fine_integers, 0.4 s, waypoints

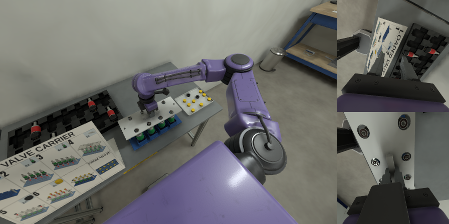R 443 -146 152, 1 0 -100, 100 0 1, 13. L 460 419 331, 0 0 -100, 98 20 0, 45. Base. Head -33 56. Camera 110 -39 668, 47 -30 -83, -54 -84 0
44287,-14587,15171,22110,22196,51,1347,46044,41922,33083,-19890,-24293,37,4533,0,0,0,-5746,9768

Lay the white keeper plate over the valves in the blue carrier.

44414,-14571,14571,21844,22120,-427,11,46036,41941,33072,-19892,-24292,32,4533,-5,1,-2,-5742,9768
